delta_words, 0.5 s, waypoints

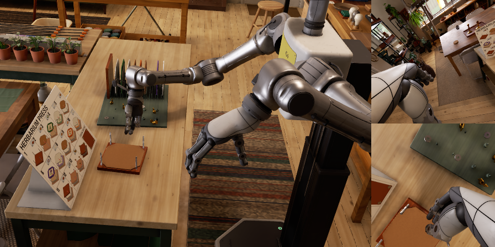R -185 1025 1471, -9 57 -82, 6 82 56, 9, tips 17 38 134, 25 63 135, 7 63 135, -11 43 71. L 103 594 743, 0 100 1, 97 0 26, 104, tips 9 10 133, 25 -112 135, 6 -113 135, -11 -113 131. Base. Camera 1107, 3 55 83, 100 -6 0

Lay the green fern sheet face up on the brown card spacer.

R left 55 up 106 away 103 tipaway 19 ccw 28 tipleft 3 open 1t500499500i500501500m500501500r500500500 L right 0 B500500500
